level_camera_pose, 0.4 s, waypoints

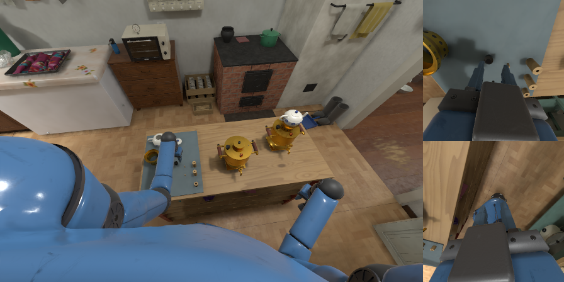R 441 777 181, 5 100 6, 70 1 -72, 32. L -222 865 452, -1 100 0, 98 0 -17, 40. Base. Head 14 56. Camera 947, 0 83 56, 100 0 0
R610694295505600506570501428032 L445716363499600500598500483040 B500500500 E500500

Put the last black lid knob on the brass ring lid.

L441720363500600499599499488040
